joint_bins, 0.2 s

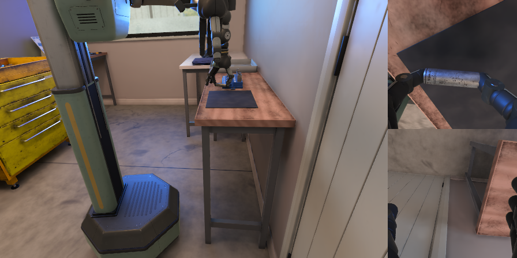R joints 137 56 -133 124 -75 20 61, 436 -314 1063, 0 0 -100, 0 100 0, 126, tips 0 -75 145, 23 74 147, 0 74 147, -23 74 147. L joints 90 28 -112 89 -68 1 -69, 546 160 854, -1 0 -100, 76 -64 -1, 52, tips 0 35 144, 23 -81 144, 0 -35 146, -23 -77 145. Torso joints 770. Base. Camera 354 -914 1128, 3 90 -44, 100 -5 -5

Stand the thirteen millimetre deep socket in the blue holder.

128 128 128 128 128 128 128 255 128 128 128 128 128 128 128 128 128 128 128 128 124 134 137 132 122 123 175 74 128 128 128 128 128 128 128 128 128 128 128 128 128 128 128 128
